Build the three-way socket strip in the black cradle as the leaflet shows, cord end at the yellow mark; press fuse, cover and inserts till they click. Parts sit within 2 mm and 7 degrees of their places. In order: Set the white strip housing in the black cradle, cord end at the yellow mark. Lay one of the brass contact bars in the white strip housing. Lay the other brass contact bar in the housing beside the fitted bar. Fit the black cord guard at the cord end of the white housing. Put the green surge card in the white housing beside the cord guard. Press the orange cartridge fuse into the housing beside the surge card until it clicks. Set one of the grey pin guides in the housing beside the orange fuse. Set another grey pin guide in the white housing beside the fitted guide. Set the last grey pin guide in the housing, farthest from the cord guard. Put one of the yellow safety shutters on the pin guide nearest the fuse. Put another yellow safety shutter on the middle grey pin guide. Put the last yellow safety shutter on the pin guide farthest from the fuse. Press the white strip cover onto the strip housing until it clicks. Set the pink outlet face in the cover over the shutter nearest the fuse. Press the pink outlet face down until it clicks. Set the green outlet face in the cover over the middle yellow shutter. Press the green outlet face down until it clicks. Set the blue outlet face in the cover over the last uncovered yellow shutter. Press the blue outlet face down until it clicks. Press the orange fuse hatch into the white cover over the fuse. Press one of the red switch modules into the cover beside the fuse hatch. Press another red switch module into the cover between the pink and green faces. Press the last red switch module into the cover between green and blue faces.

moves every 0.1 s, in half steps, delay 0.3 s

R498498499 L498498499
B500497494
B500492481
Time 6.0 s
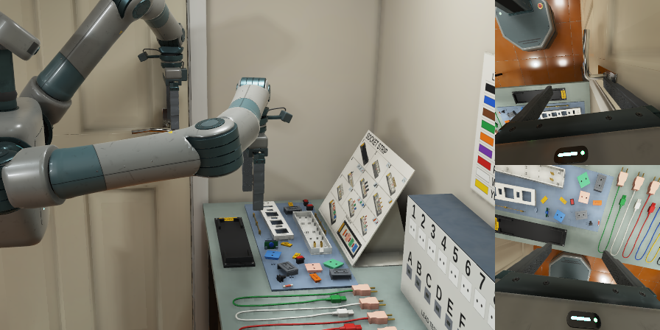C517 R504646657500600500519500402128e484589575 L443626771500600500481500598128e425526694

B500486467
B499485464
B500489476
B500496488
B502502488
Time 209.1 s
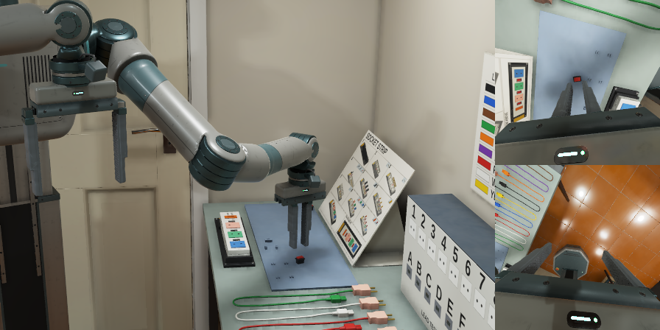C517 R432593524500600500413500450128e348535516 L535685676500600500412500453024e484606610

L502520489
L502526491
L501528494
L501526498
L498520499
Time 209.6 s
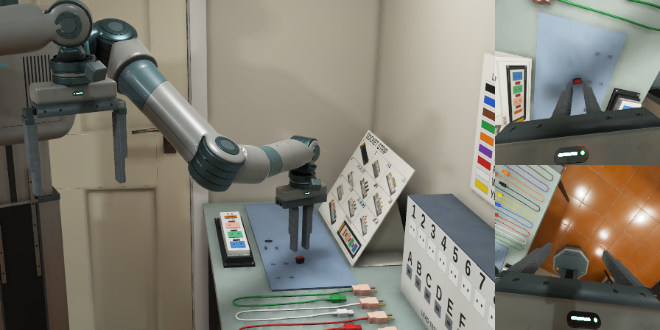C517 R432593524500600500413500450128e348535516 L536688675500600500411499454024e484607610

L498514500
L498508500
hold
hold
hold
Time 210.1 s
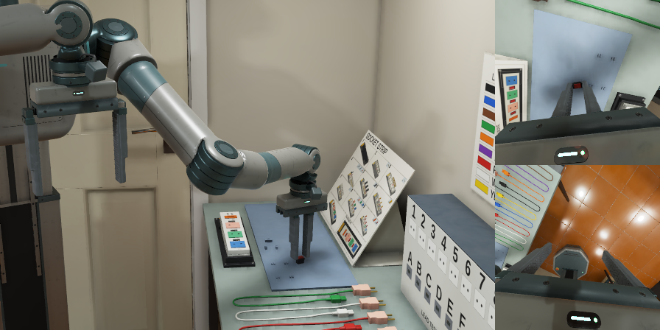C517 R432593524500600500413500450128e348535516 L536693674500600500411499454024e483609611

L496496501500502500485
hold
hold
L499498502
L499494502
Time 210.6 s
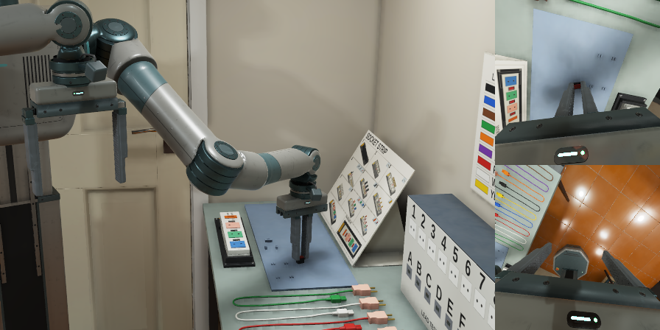C517 R432593524500600500413500450128e348535516 L536693674500600500411499454017e483610611

L497472503500500498504
L490446509500502498500
L470428530500506500500
L447426554500510500500
L426440579500516500500
L413460592500520500500
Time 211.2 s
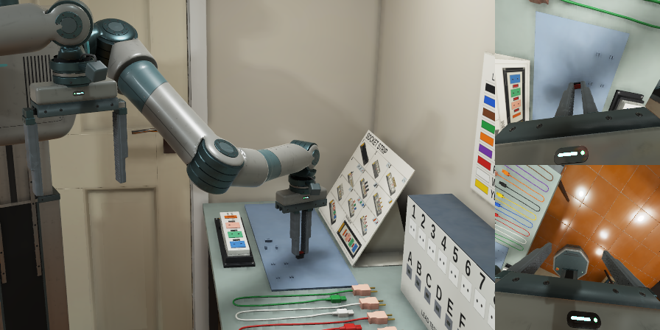C517 R432593524500600500413500450128e348535516 L535688675500600500411500455017e483608610

L405480601500522502500
L403492603500522502500
L403496603500522502500
L403498603500522500500e509548566
L403498603500522500500e518536570
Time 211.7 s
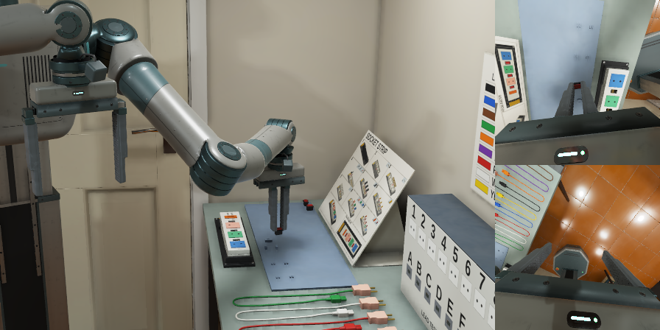C517 R432593524500600500413500450128e348535516 L520679691501600500406500466017e484611614

L403498601500522500500e532522573
L408502598500520502500e535514572
L416506588500516502500e525522572
L434514569500510502500
L452520550500506502500
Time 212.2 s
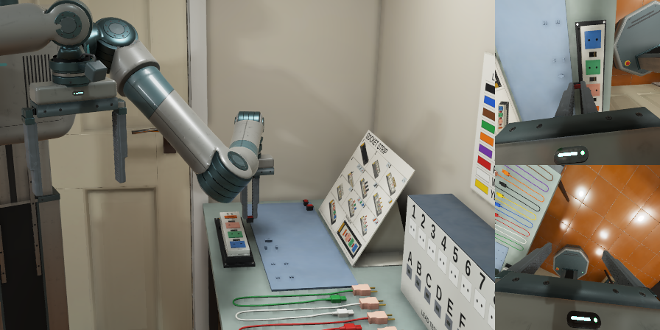C517 R432593524500600500413500450128e348535516 L501679712501600500402501482017e487620628

L472516527500504500500
L485508514
hold
hold
hold
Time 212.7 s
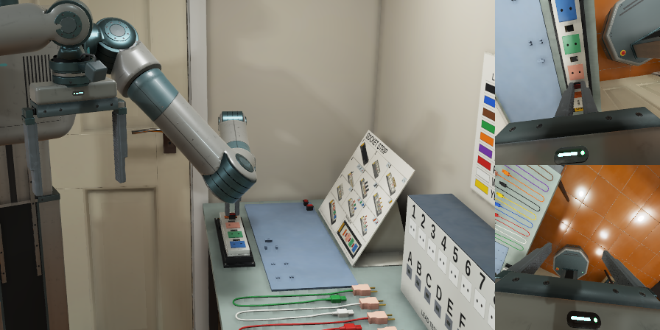C517 R432593524500600500413500450128e348535516 L490682724500600499401500488017e490625641

L498502500
L500504502
L500508500
L498508500
L498510500
L498510500
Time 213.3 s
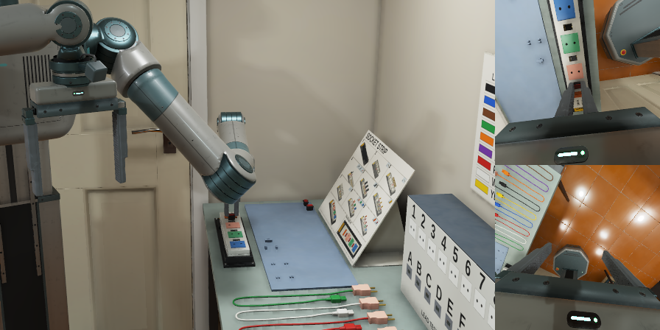C517 R432593524500600500413500450128e348535516 L489683724500600500401500489017e490626641

hold
L498504499500500500500
hold
hold
L498506500
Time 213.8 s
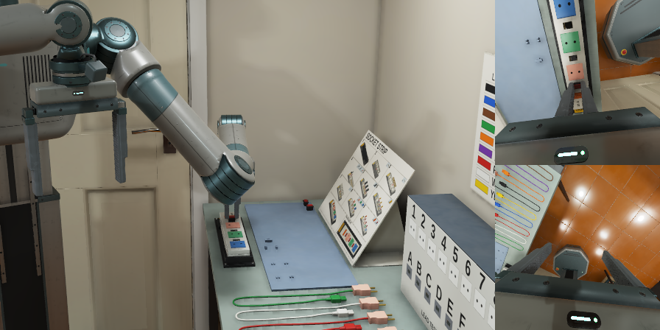C517 R432593524500600500413500450128e348535516 L489685725500600500401500488017e489626641

L498512500
L498520500
L498528500
L498532500
L498538500
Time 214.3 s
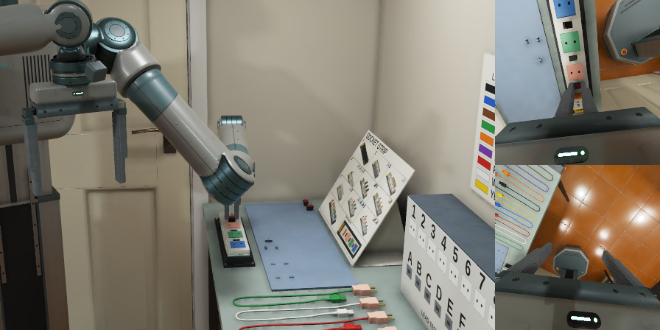C517 R432593524500600500413500450128e348535516 L489685725500600500401500488017e489626641

L498532500
L498530500
L498516500
L498504499
L498500499
